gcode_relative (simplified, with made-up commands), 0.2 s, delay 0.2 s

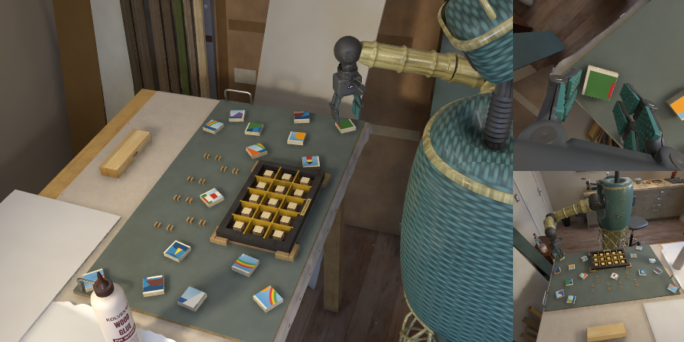R 492 -604 989, 0 1 -100, 80 60 0, 60. Base. Camera 86 961 2073, 34 -70 -63, -92 -38 -8

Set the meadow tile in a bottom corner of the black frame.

G91 G1 X0.5 Y0.8 Z-0.6
